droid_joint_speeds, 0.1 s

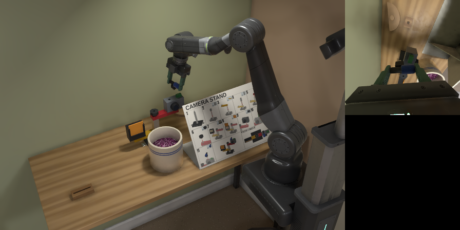R joints -28 35 67 10 70 93, 587 249 273, 6 22 -97, -92 -36 -13, 64. Torso joints 515. Base. Camera -786 801 1191, 75 -29 -60, -39 -92 -5

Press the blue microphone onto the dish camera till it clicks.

[-0.15, -0.03, -0.01, 0.10, 0.06, 0.78, 0.51, 0.000, 0.000, 0.000, 0.00]
